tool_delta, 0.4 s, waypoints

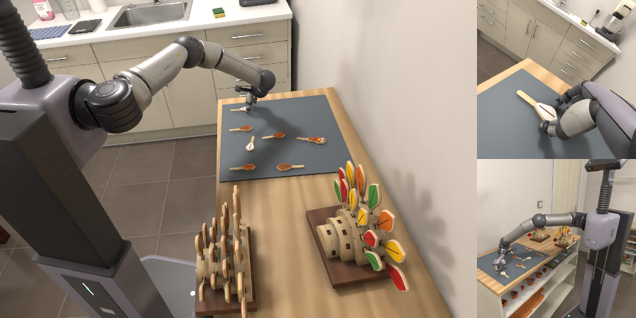R -39 693 1069, -35 94 -1, -1 0 100, 15, tips 13 19 104, 13 58 105, 5 37 57, -9 34 52. Base. Camera 712, -7 67 74, 99 11 0

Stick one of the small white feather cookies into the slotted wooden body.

R502500494500500500485t500504499i500496499m500500500r500500499
